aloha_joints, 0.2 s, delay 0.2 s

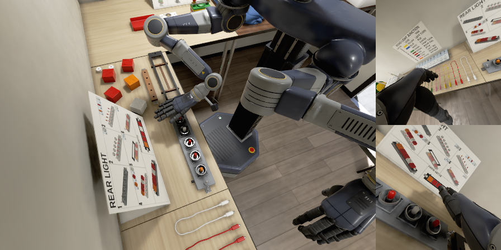R joints 22 80 -120 118 24 -98 125, 425 -98 47, 22 -7 -97, 93 -29 24, 30, tips 56 104 74, 26 144 96, 5 153 102, -18 145 97, -40 123 85. L joints -5 110 74 101 -75 -106 -92, 401 438 299, 0 0 -100, -100 0 0, 96, tips 15 12 123, 21 -106 124, 4 -106 125, -13 -107 122, -28 -104 102. Torso joints 541. Base. Camera 693 272 792, -33 -36 -87, -79 61 4
[-0.087, 1.913, 1.286, 1.770, -1.310, -1.845, -1.614, 1.00, 0.015, 0.012, 0.123, 0.021, -0.106, 0.124, 0.004, -0.106, 0.125, -0.013, -0.107, 0.122, -0.028, -0.104, 0.102, 0.380, 1.399, -2.093, 2.062, 0.412, -1.718, 2.188, 0.31, 0.056, 0.104, 0.074, 0.026, 0.144, 0.096, 0.005, 0.153, 0.102, -0.018, 0.145, 0.097, -0.040, 0.123, 0.085, 0.541, 0.000, 0.000, 0.000]

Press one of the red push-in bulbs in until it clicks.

[-0.087, 1.913, 1.287, 1.771, -1.309, -1.845, -1.615, 1.00, 0.015, 0.012, 0.123, 0.021, -0.106, 0.124, 0.004, -0.106, 0.125, -0.013, -0.107, 0.122, -0.028, -0.104, 0.102, 0.229, 1.262, -2.306, 1.908, 0.150, -1.858, 2.379, 0.31, 0.055, 0.104, 0.075, 0.026, 0.144, 0.097, 0.005, 0.153, 0.102, -0.018, 0.144, 0.097, -0.040, 0.123, 0.085, 0.542, 0.000, 0.000, 0.000]
